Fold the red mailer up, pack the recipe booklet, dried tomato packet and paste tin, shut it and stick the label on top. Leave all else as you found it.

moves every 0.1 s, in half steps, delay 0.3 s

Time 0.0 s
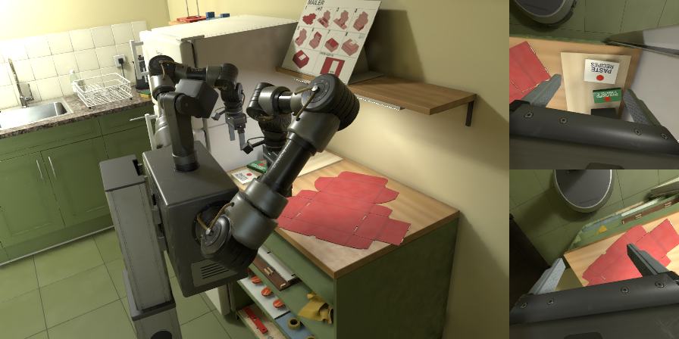C525 R507651538500600500463500593110e536570483 L470663659500600500462500593110e409582647

hold
R500498500 L500496500
R500490500e500490500 L500490500e500490500
R499478498e500478500 L500478500e500478500
R499466498e500466500 L500466500e501466502
R499458498e500458500 L499458498e500458500
R500448500e499452498 L499448498e499452498
R500442500e498448497 L500442500e499448496
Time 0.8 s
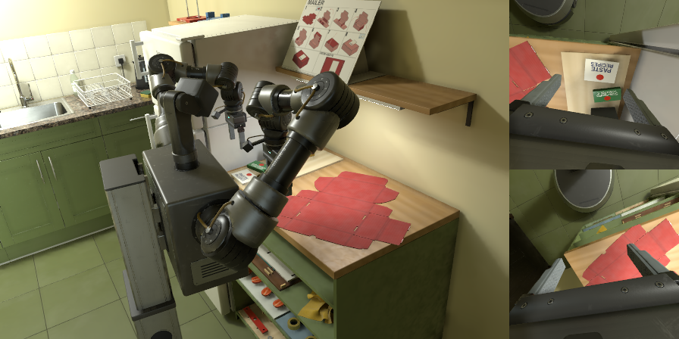C525 R507648538500600500463500593110e536567483 L470660659500600500462500593110e409578647

R500444500e498448497 L500442500e500448497
R500448500e499450498 L502448499e502448499
R500452500e500452500 L500452497e500452500
R500452500e500452500 L500454500e500452500
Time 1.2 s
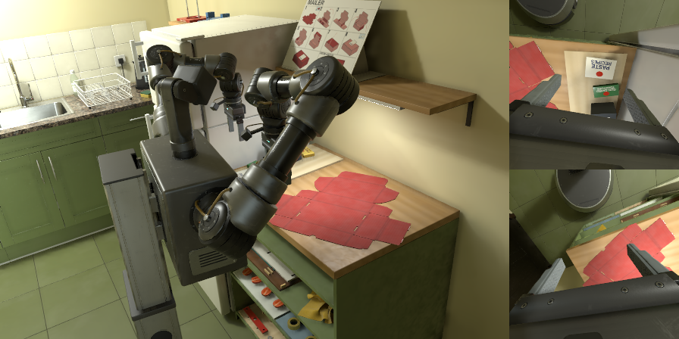C525 R507638538500600500462500593110e536557482 L470650659500600500462500593110e409568646

R500452500e499452498 L500450500e500452500
R500454500e500454500 L500454500e500454500
R502456499e500456500 L499456498e500456500
R502458499e501456502 L499458498e500456500
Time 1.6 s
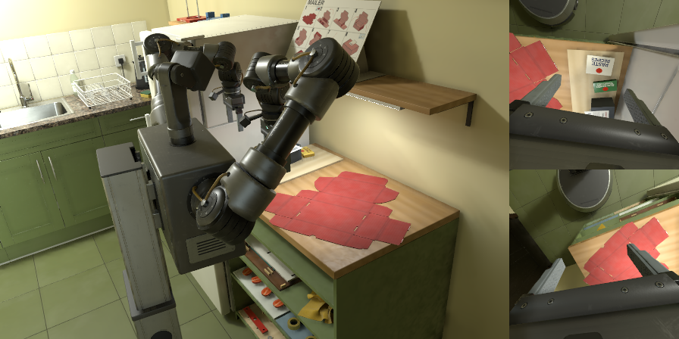C525 R507629538500600500463500593110e536548482 L470641659500600500462500593110e409559646

R500454500e500454500 L500454500e500454500
R499456498e501456502 L500456500e501456502
R499452498e500454500 L500454500e500454500
R499454498e500454500 L500452500e500454500
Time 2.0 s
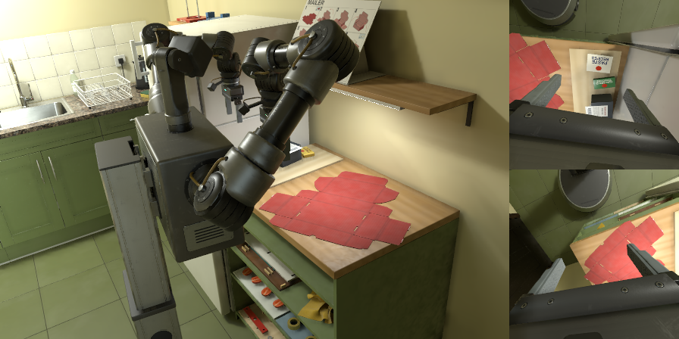C525 R507619538500600500463500593110e536539482 L470631658500600500462500593110e409550646

R500452500e499452498 L500450500e500452500
R500454500e500454500 L502452499e500454500
R500456500e501456502 L500456497e500456500
R500456500e501456502 L499458498e500456500
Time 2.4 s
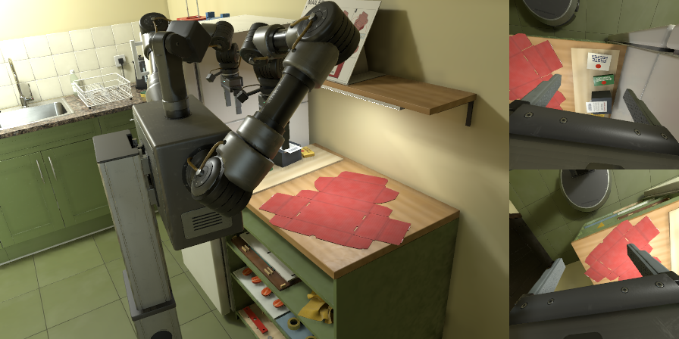C525 R506611538500600500463500593110e536530482 L470623659500600500462500593110e409542646

R500456500e500454500 L500456500e500454500
R502454499e500452500 L500454500e500454500
R500456497e501454502 L500454500e501454502
R499462498e505458504 L500462500e501458504
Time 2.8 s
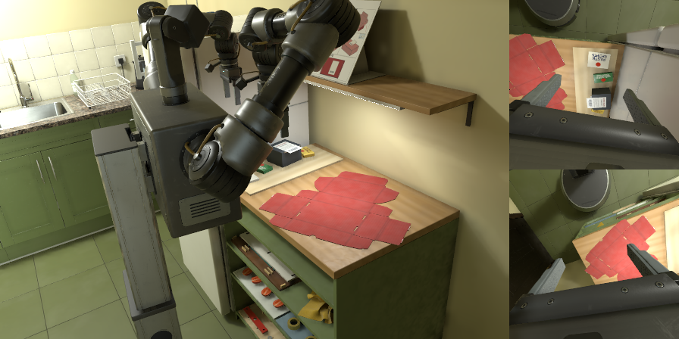C525 R507603538500600500463500593110e536522482 L469614658500600500462500593110e409533646

R500472500e505466504 L500470500e501466504
R500484500e502480503 L500484500e500480503
L500494500
hold
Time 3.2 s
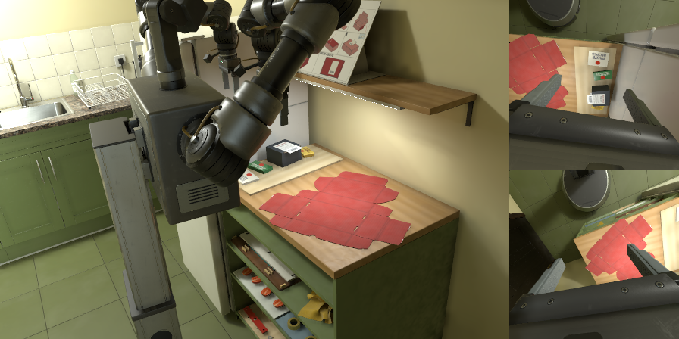C525 R506595538500600500463500593110e536514483 L470606659500600500462500593110e409525647

hold
hold
hold
R535540496500532500483 L514520475500504500500e515490496
R568580494500564500467e544540495 L526544451500508500500e529490498
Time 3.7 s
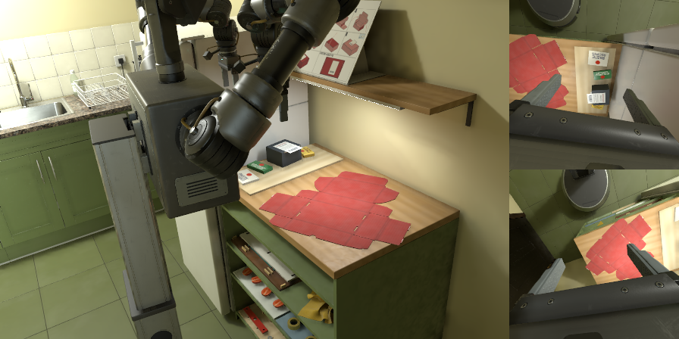C525 R507593538500600500463500593110e536513483 L470605659500600500462500593110e409524647

R593610490500584500500e556558495 L535560434500512500500
R596608488500584500460e557564492 L540560433500512500500
R592610489500586500471e564580495 L538560431500512500500
R590610490502586499469e561588492 L534562432500512500500
